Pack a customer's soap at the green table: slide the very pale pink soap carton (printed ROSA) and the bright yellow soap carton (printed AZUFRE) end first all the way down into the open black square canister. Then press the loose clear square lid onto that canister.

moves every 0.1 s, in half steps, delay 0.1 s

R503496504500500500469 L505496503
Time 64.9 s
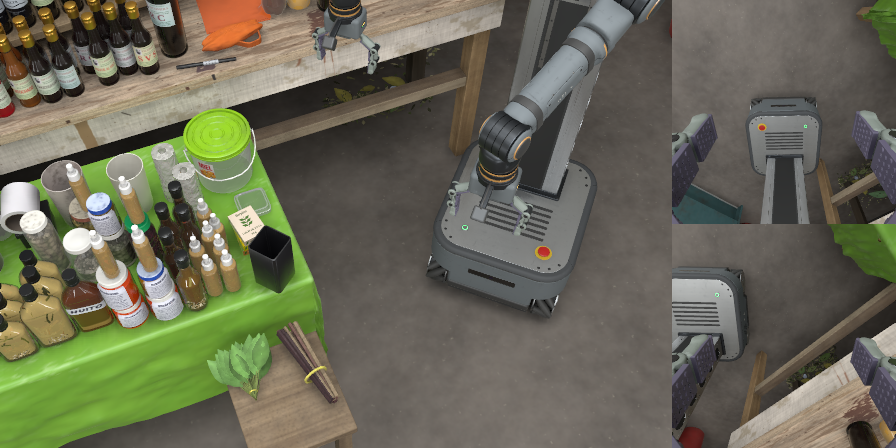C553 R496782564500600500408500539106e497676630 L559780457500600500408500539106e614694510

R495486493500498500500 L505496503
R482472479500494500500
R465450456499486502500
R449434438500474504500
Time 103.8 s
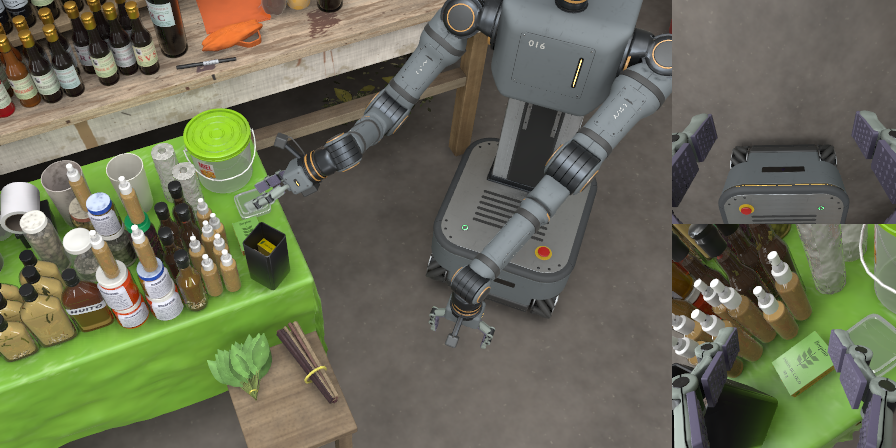C553 R446827510418558497523537590075e520834577 L559894457500600500408500539106e614806509

R492510527494532469500
R492510527494534469500
R492512527494534469500
R495512527496532470500
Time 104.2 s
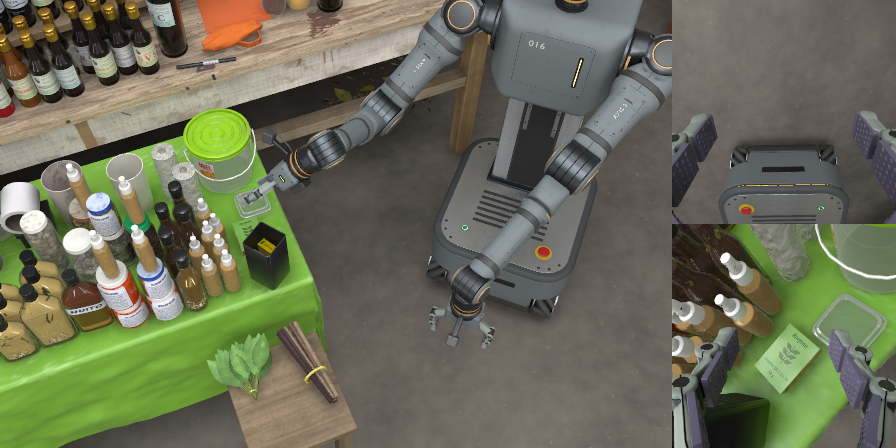C553 R444829515432572510547533582075e515827572 L559894457500600500408500539106e614806509

R495514527496532470500
R493514526496532470500
R494516524494534469515
R496516523493532471500
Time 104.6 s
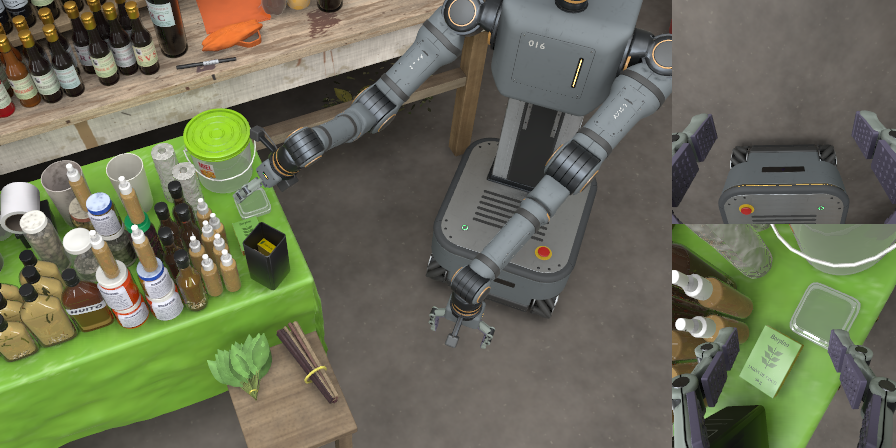C553 R442833519449584520568525569075e511821569 L559894457500600500408500539106e614806509

R496516523493532471500
R495518522493532471500
R496520520494532469500
R498522517496532470500
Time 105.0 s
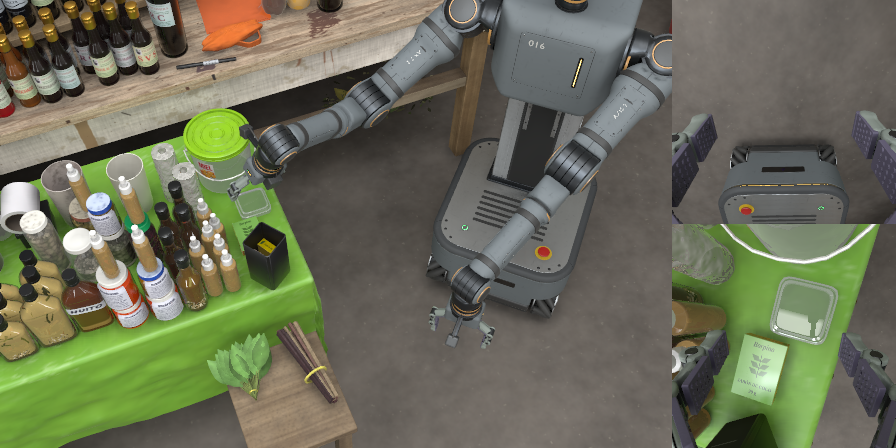C553 R441836523470592525584513553090e507813567 L559894457500600500408500539106e614806509

R500522516495530472500
R502526513495524479500
R500528512496516486500
R500520509
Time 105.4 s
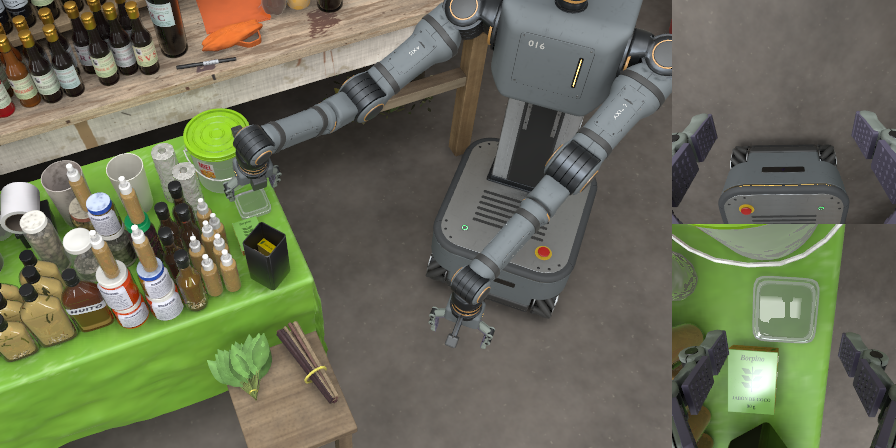C553 R441842525488596526592501538090e505807565 L559894457500600500408500539106e614806509

hold
hold
hold
hold
R502510505498500499500
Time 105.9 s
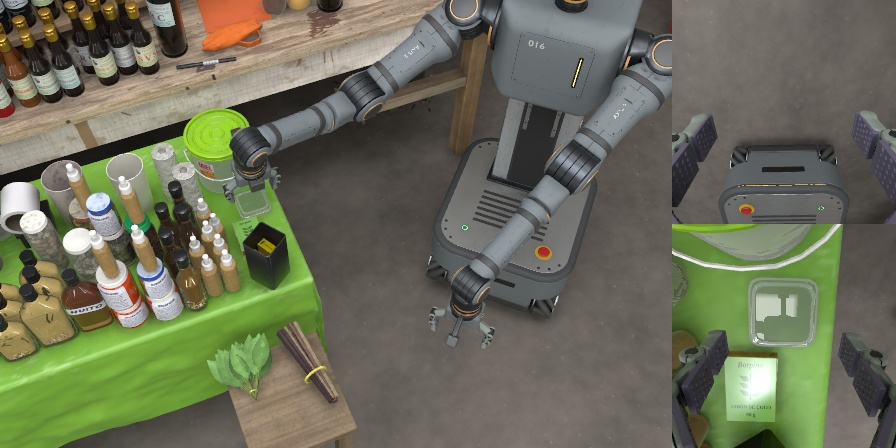C553 R440843526489596525593500538090e505807565 L559894457500600500408500539106e614806509

R499526511
R494546519495502497500
R490558522495502497500
R493558521
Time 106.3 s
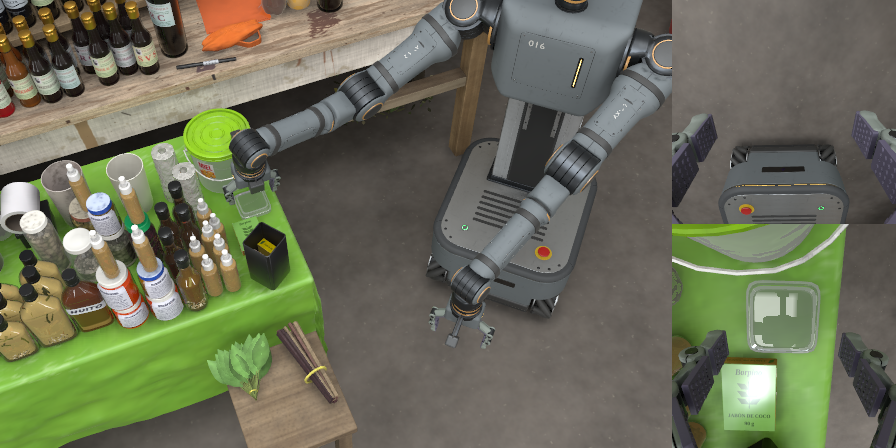C553 R439848528491597524593500537090e504809568 L559894457500600500408500539106e614806509

R496546516497500501500
R500528509
R501516507
hold
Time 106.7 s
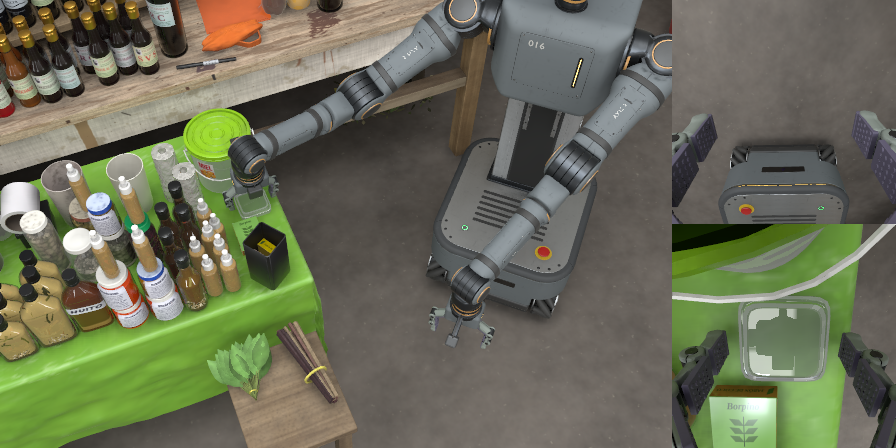C553 R438857530491597523593500537090e504812571 L559894457500600500408500539106e614806509

hold
hold
R502498501500500500481
hold
hold
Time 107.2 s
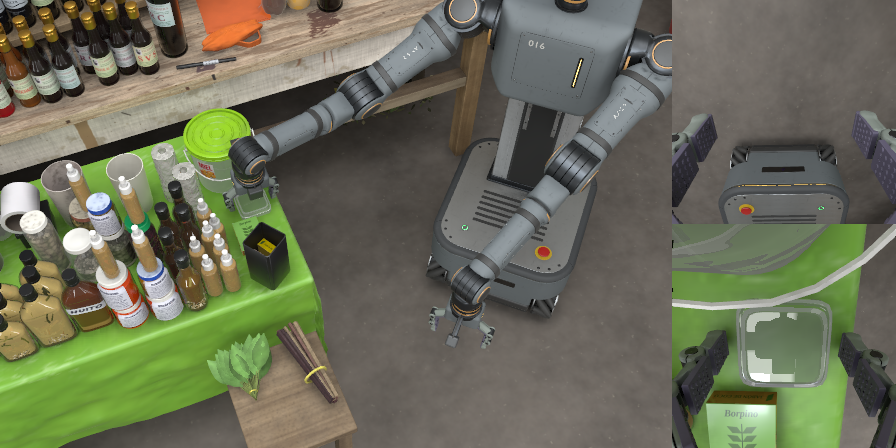C553 R438858530491597522593500537090e504812571 L559894457500600500408500539106e614806509

hold
hold
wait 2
R504496502500500500494
hold
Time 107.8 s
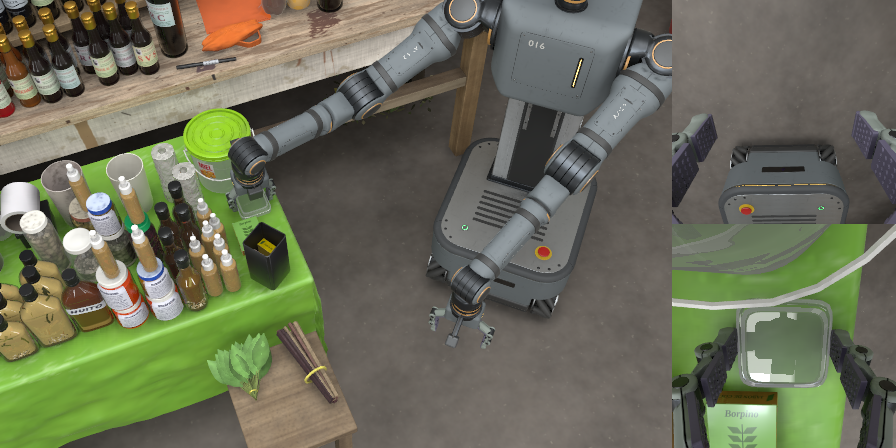C553 R438858530491597522593500537075e504812571 L559894457500600500408500539106e614806509

hold
hold
hold
R500484500
R499470497500498500500
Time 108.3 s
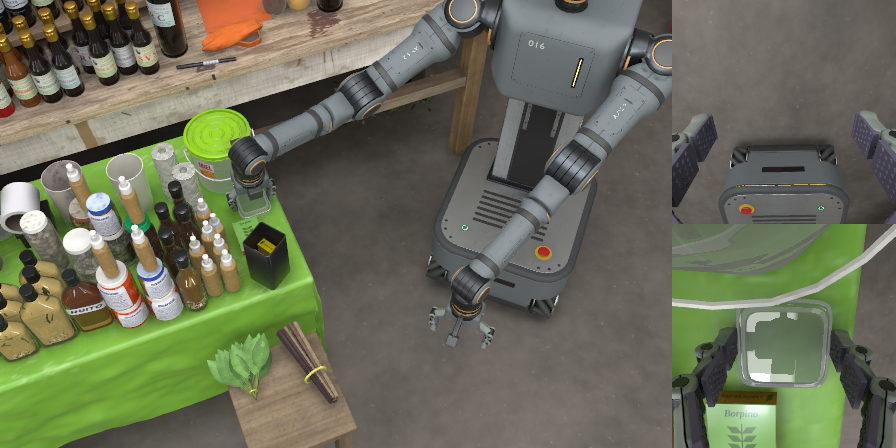C553 R438857530491597523593500537075e504812571 L559894457500600500408500539106e614806509

R493448487500492500500
R489434478500482500500
R489432471502472501500
R489438469503462504500
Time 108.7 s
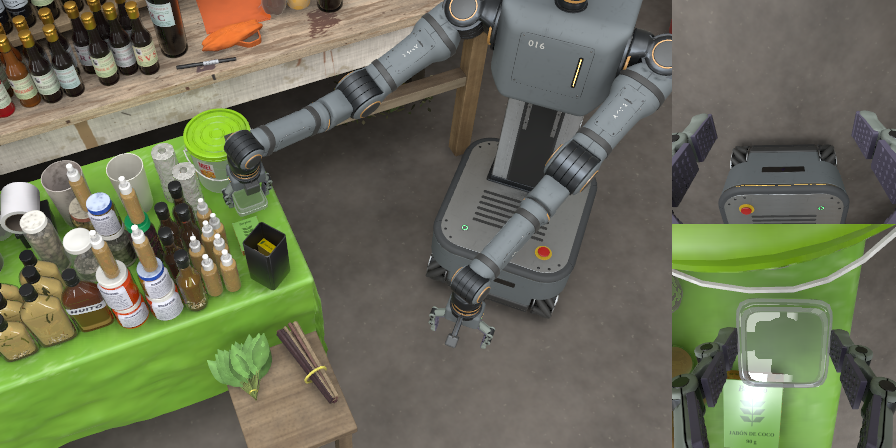C553 R436849527490597522590500543075e504808568 L559894457500600500408500539106e614806509

R494448469503458504500
R497452469503454504500
R498452467503454504500
R499452468503456504500
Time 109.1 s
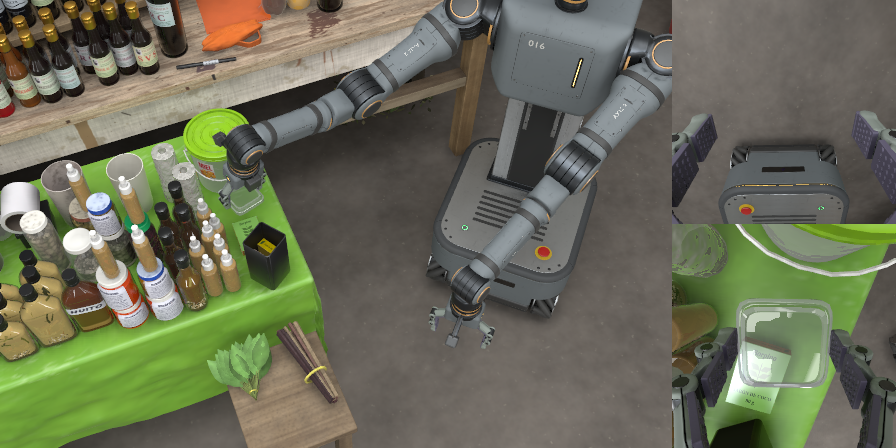C553 R435839521482596520574500568075e504803563 L559894457500600500408500539106e614806509

R500452466501456503500
R503452465502456501500
R503454465504456502500
R506454464504456502500
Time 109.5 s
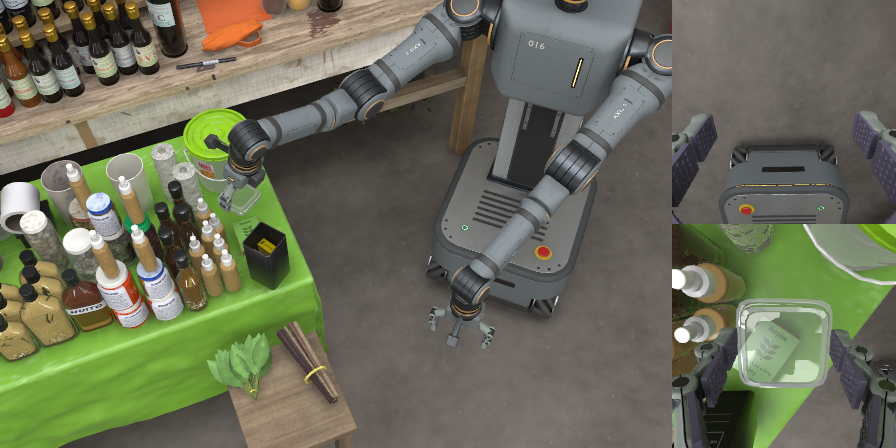C553 R434831515476596515553500585075e505799559 L559894457500600500408500539106e614806509

R507454465503456504500
R508454464501456503500
R508454464501456503500
R508456464501456503500
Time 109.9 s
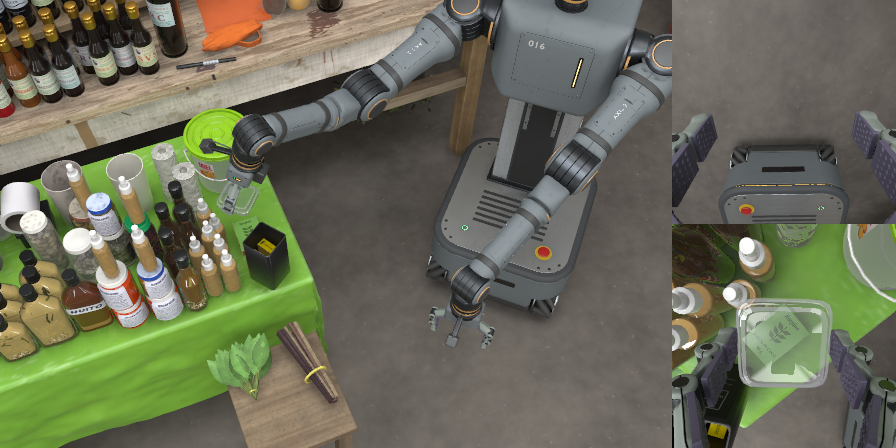C553 R435823508471595509528499596075e507797556 L559894457500600500408500539106e614806509

R511456463503456504500
R513456464503456504500
R516456463504456502500
R516458463502454501500
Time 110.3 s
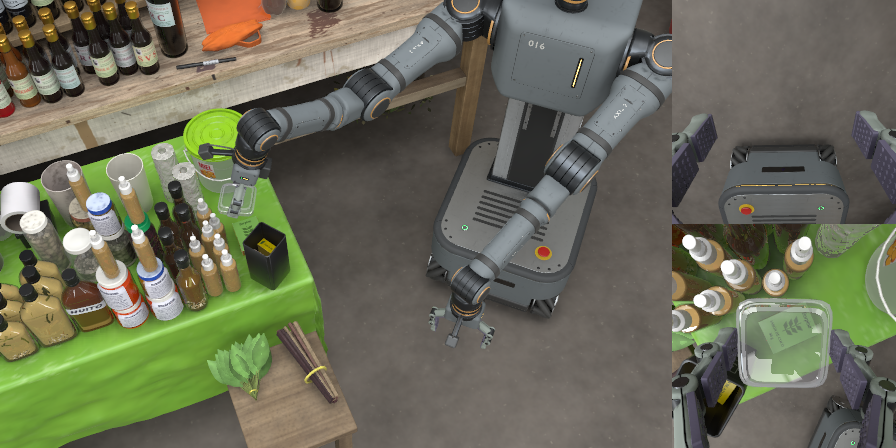C553 R437816501468595502500498600075e508793553 L559894457500600500408500539106e614806509

R518458462502454501500
R518460462501456503500
R520460463503456504500
R523462462503456504500
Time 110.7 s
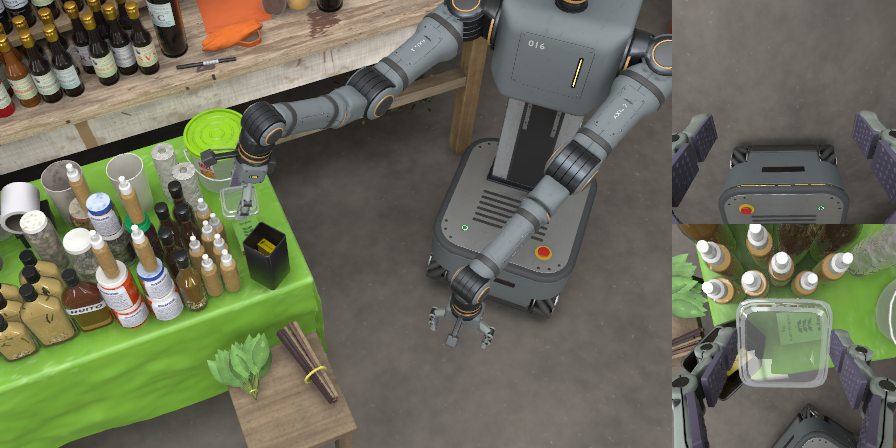C553 R440809494468594495473496596075e509789550 L559894457500600500408500539106e614806509

R526462462503456504500
R528466461501456503500
R533472461502456501500
R536480463502456501500
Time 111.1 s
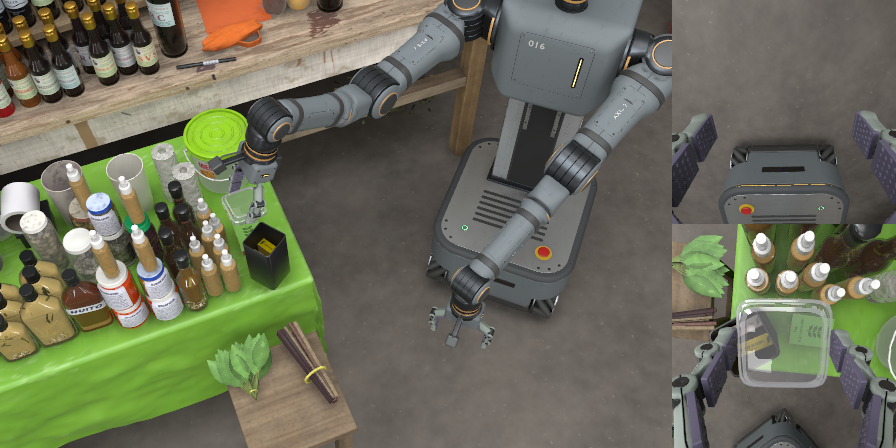C553 R444804487468594487448494585075e511786548 L559894457500600500408500539106e614806509

R540494469504456502500
R541512475503456504500
R536532483504456502500
R527544492502458501500
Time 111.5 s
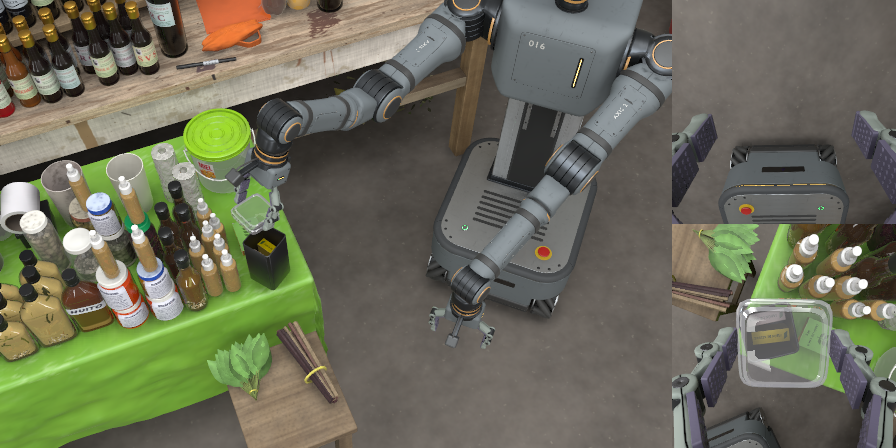C553 R451805481471594481427491568075e513791547 L559894457500600500408500539106e614806509

R518552501502468501500
R511550504500480500500
R508534502500490500500
R504514500
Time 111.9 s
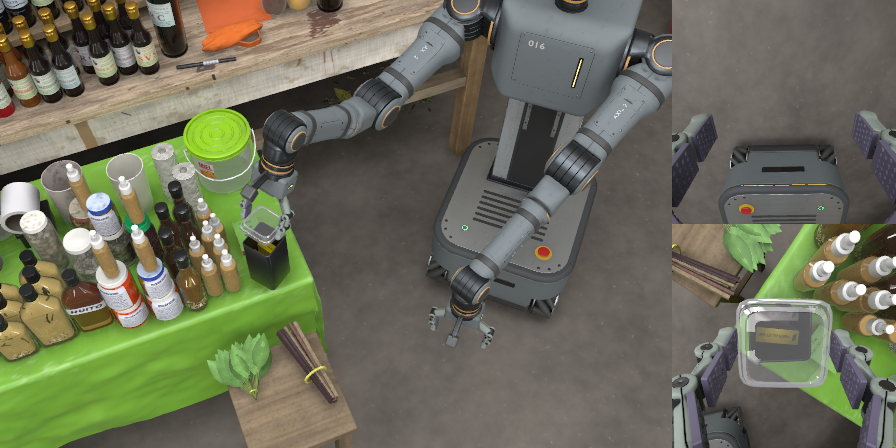C553 R453814481474594477417491555075e513799550 L559894457500600500408500539106e614806509

hold
hold
hold
R502516501
R502534501502500501500
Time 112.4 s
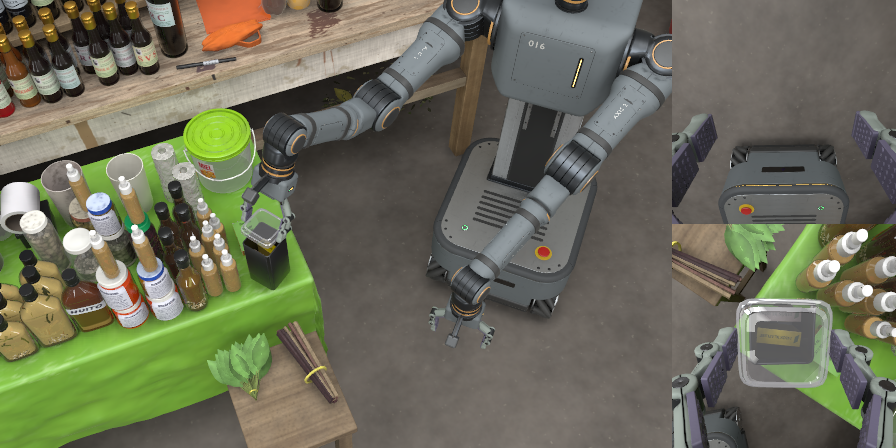C553 R453815481475594477417491555075e513799550 L559894457500600500408500539106e614806509

R502540501
R502530501
R502516501
R500508500
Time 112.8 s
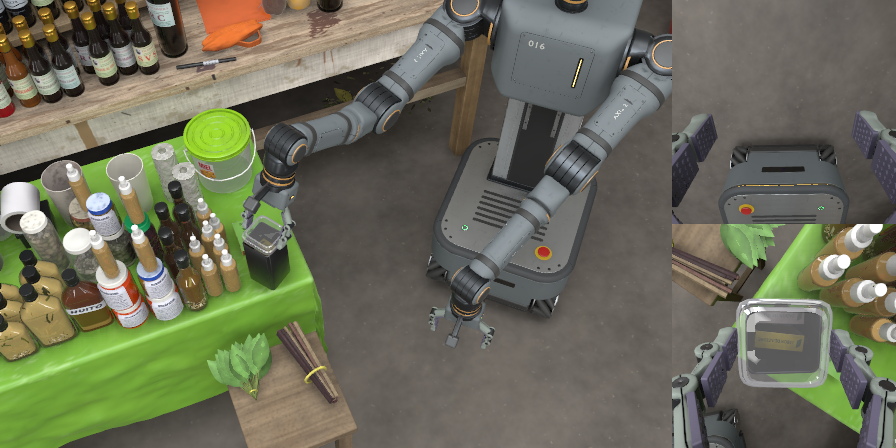C553 R452821481474594478417490555075e513802551 L559894457500600500408500539106e614806509

R496502500
R491500500
R489500499501500494500
R493504501502500488500
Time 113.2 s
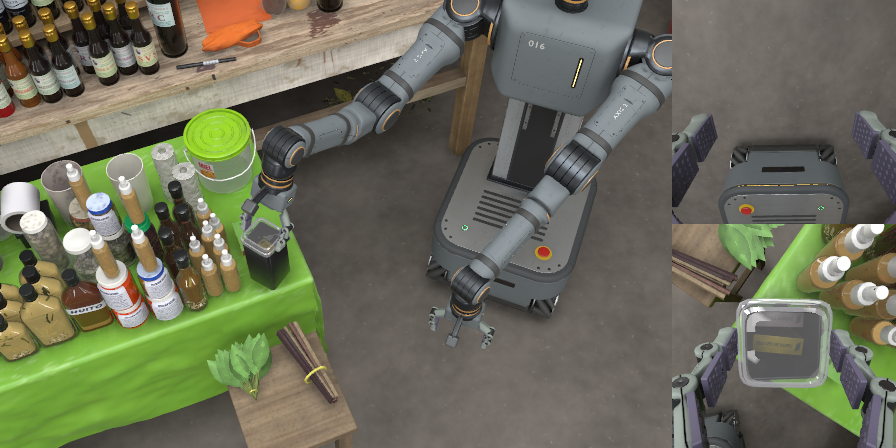C553 R451822481475594478417491555075e513801551 L559894457500600500408500539106e614806509

R496506500503500481500
R497508501504500480500
R499506502
R504504502501500494500
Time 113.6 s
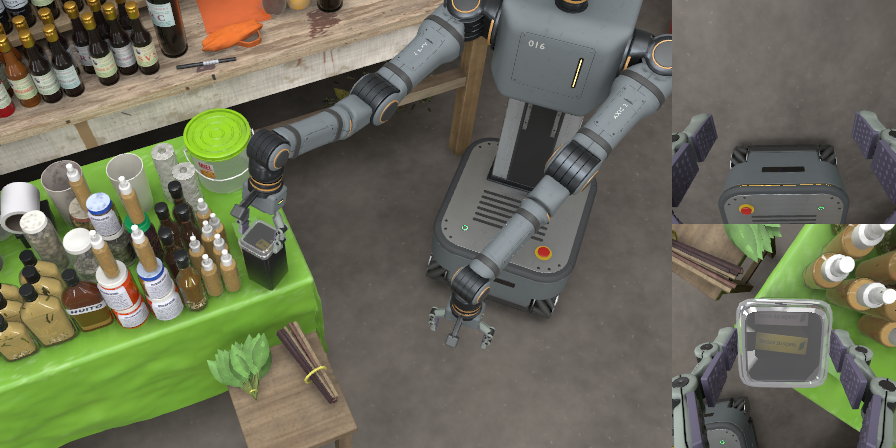C553 R450824480487597481416499554075e511790549 L559894457500600500408500539106e614806509

hold
R504500502
hold
hold
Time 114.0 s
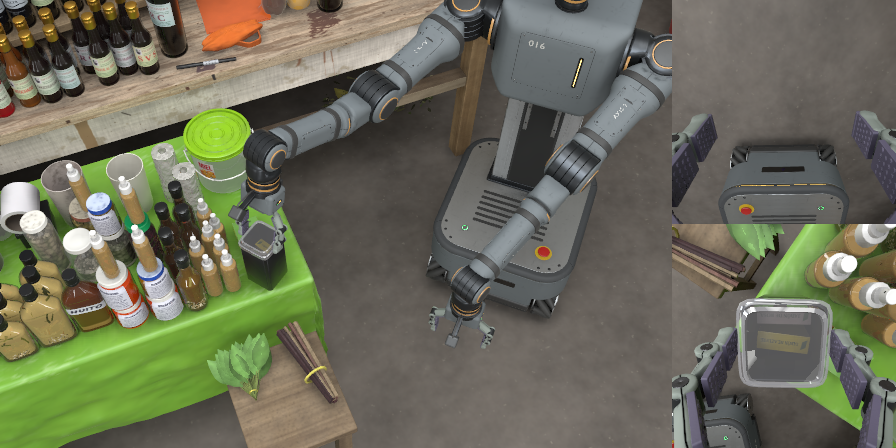C553 R450824480487597480416500554075e511791549 L559894457500600500408500539106e614806509

hold
R504500502500500500511
hold
hold
hold
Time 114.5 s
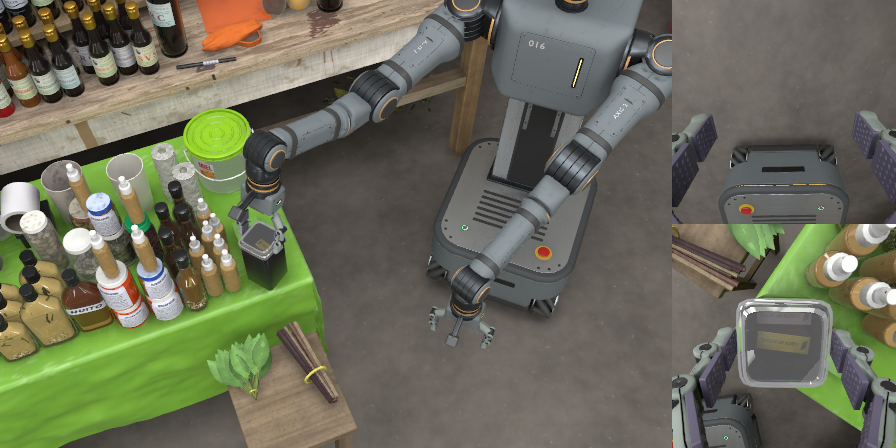C553 R450825480487597480416500554085e511791549 L559894457500600500408500539106e614806509

hold
hold
R504484502
R504464502
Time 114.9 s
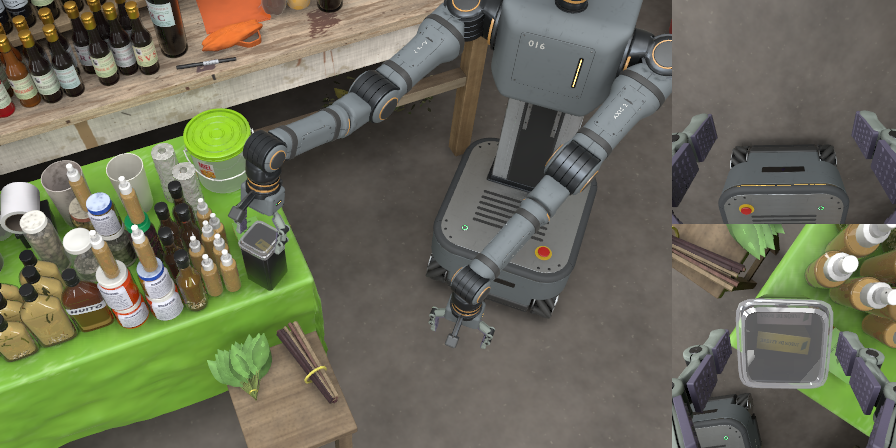C553 R450824480487597480416500554086e511790549 L559894457500600500408500539106e614806509

R502452501
R500458500
R501476498
hold
